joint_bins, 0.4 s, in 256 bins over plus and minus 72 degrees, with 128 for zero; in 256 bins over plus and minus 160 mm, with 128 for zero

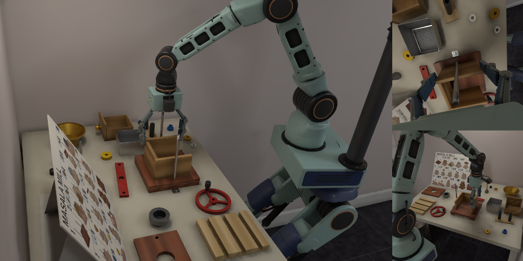R joints -8 28 -18 105 12 49 61, 505 -53 95, 0 1 -100, -97 -23 0, 119. Torso joints 303. Camera 648 1057 783, -19 -85 -50, -98 16 11

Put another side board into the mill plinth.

128 128 128 129 128 127 128 200 128
